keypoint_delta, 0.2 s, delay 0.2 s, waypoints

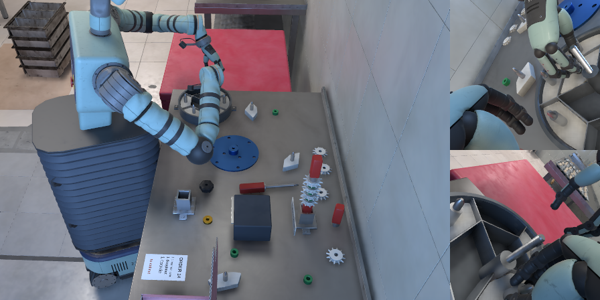R -54 1030 1351, 0 100 0, 6 0 100, 8, tips 13 27 105, 18 47 106, 3 48 105. L -50 987 1475, 0 100 0, -80 0 61, 36, tips 13 -15 105, 17 -64 105, 3 -64 105. Base. Camera 1089, 0 69 72, 100 0 0

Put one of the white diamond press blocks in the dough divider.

R507458492500500490502500510t500494500i500508500m500508500 L558505447507501514494501487t500500500i500500500m500500500 B500500500
